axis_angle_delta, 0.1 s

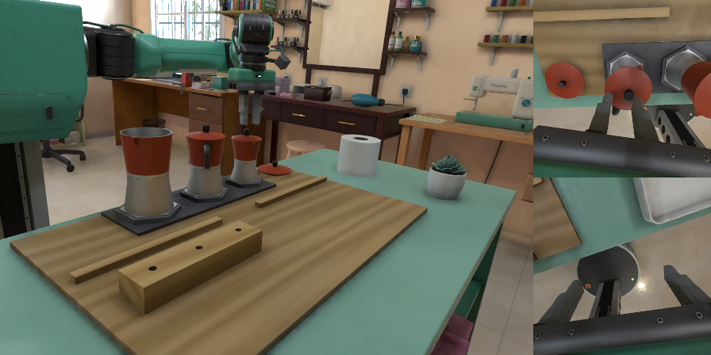R 381 -197 266, 1 0 -100, 0 -100 0, 110. L 381 461 183, 0 -1 -100, -5 -100 1, 27. Base. Camera 1099 -144 337, -69 65 -31, 67 74 6

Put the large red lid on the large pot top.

right position: 0.0 0.0 0.0
left position: -1.2 3.5 -0.8; rotation: 0.00 0.02 1.00 4.4
base: 0.0 0.0 0.0
